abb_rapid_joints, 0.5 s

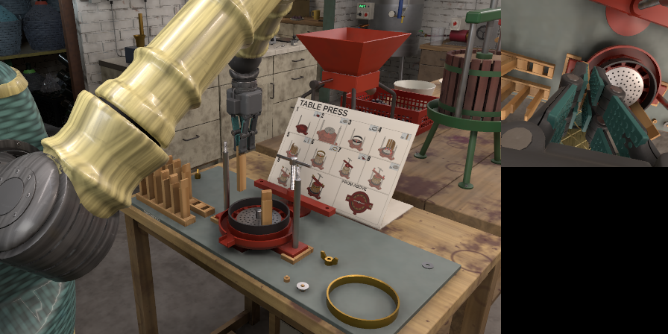R joints 133 15 38 98 -45 -56 60, 757 -42 226, 0 1 -100, -21 -98 -1, 6. Torso joints 632. Base. Camera -211 -692 652, 77 50 -39, 54 -84 0
MoveAbsJ [132.8,15.1,37.7,97.9,-45.0,-55.7,60.3], vmax, fine, tool0;
g_MoveTo 5.9;
Set_torso [631.7];
Set_base [0.0,0.0,0.0];

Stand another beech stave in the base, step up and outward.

MoveAbsJ [139.9,25.4,33.0,105.6,-47.7,-57.7,56.3], vmax, fine, tool0;
g_MoveTo 0.1;
